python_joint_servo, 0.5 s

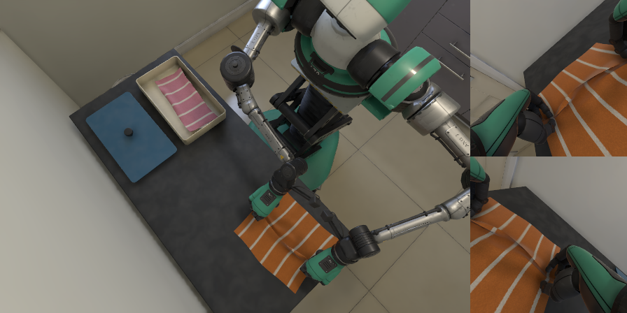R joints 87 -12 -91 71 40 -81 83, 507 212 15, 0 1 -100, 100 7 0, 8, tips 15 32 124, 15 66 125, 6 44 74, -10 40 66, -22 39 60. L joints 82 91 -87 110 68 -40 28, 502 419 12, 0 0 -100, -100 1 0, 0, tips 17 -41 121, 17 -57 122, 6 -43 71, -10 -40 63, -21 -39 57. Torso joints 189. Base. Camera 675 260 936, -22 -26 -94, -78 63 1
right.servo_j([1.517, -0.203, -1.587, 1.242, 0.690, -1.414, 1.448])
right.gripper.move(0.008)
right.move_thumb(0.015, 0.032, 0.124)
right.move_index(0.015, 0.066, 0.125)
right.move_middle(0.006, 0.044, 0.074)
right.move_ring(-0.010, 0.040, 0.066)
right.move_little(-0.022, 0.039, 0.060)
left.servo_j([1.433, 1.587, -1.518, 1.914, 1.181, -0.706, 0.497])
left.gripper.move(0.000)
left.move_thumb(0.017, -0.041, 0.121)
left.move_index(0.017, -0.057, 0.122)
left.move_middle(0.006, -0.043, 0.071)
left.move_ring(-0.010, -0.040, 0.063)
left.move_little(-0.021, -0.039, 0.057)
torso.move(0.189)
base.move(0.000, 0.000, 0.000)

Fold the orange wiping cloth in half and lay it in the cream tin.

right.servo_j([1.511, -0.202, -1.592, 1.251, 0.688, -1.421, 1.455])
right.gripper.move(0.000)
right.move_thumb(0.017, 0.049, 0.118)
right.move_index(0.018, 0.047, 0.119)
right.move_middle(0.006, 0.044, 0.068)
right.move_ring(-0.010, 0.040, 0.060)
right.move_little(-0.020, 0.040, 0.054)
left.servo_j([1.428, 1.599, -1.522, 1.924, 1.176, -0.695, 0.501])
left.move_thumb(0.016, -0.048, 0.119)
left.move_index(0.018, -0.047, 0.120)
left.move_middle(0.006, -0.044, 0.065)
left.move_ring(-0.010, -0.041, 0.058)
left.move_little(-0.021, -0.041, 0.053)
